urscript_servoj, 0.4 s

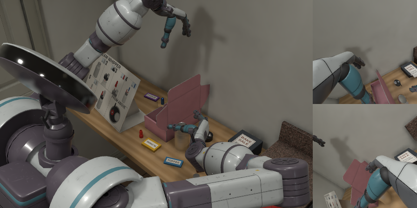R joints 98 34 -121 109 -38 -39 -150, 686 113 249, 15 97 -20, 99 -16 -4, 119, tips 21 -14 152, 30 130 154, 6 130 154. L joints 88 37 -38 91 50 -102 31, 800 263 544, 0 0 -100, -100 0 0, 119, tips 22 14 152, 34 -129 154, 9 -130 154. Torso joints 542. Base. Camera -280 -701 1299, 56 57 -60, 69 -72 -3
servoj([1.7177, 0.5935, -2.1087, 1.8964, -0.6679, -0.6822, -2.6131]) # right
rq_move(0) # right
set_thumb([0.021, -0.014, 0.152]) # right
set_index([0.030, 0.130, 0.154]) # right
set_middle([0.006, 0.130, 0.154]) # right
servoj([1.5275, 0.6501, -0.6590, 1.5917, 0.8805, -1.7764, 0.5361]) # left
rq_move(0) # left
set_thumb([0.022, 0.014, 0.152]) # left
set_index([0.034, -0.129, 0.154]) # left
set_middle([0.009, -0.130, 0.154]) # left
set_torso([0.542])
set_base([0.000, 0.000, 0.0000])

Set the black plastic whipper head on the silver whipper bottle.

servoj([1.7312, 0.5771, -2.1509, 1.9006, -0.6297, -0.7455, -2.6178]) # right
set_middle([0.006, 0.130, 0.155]) # right
servoj([1.5279, 0.6502, -0.6587, 1.5927, 0.8806, -1.7772, 0.5367]) # left
set_middle([0.008, -0.130, 0.154]) # left
set_base([0.000, 0.000, -0.0002])
